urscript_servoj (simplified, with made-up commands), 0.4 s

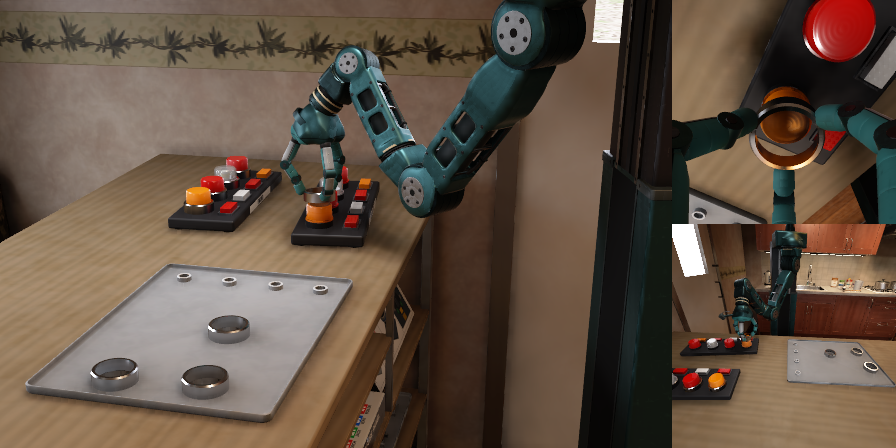R joints 51 30 112 26 -107 155, 400 -315 937, 1 0 -100, -98 18 -1, 52, tips 0 -32 151, 31 18 152, -30 18 151. Torso joints 626. Base. Camera 390 1317 1405, -1 -95 -31, -100 2 -1
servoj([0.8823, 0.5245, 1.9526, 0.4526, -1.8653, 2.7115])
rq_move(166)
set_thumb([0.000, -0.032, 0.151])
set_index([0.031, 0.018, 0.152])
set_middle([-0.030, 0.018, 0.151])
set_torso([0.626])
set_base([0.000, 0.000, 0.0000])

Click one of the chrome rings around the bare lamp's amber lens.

servoj([0.8545, 0.4683, 2.0033, 0.3942, -1.8053, 2.6677])
rq_move(192)
set_thumb([0.000, 0.009, 0.127])
set_index([-0.018, -0.010, 0.114])
set_middle([0.018, -0.010, 0.115])
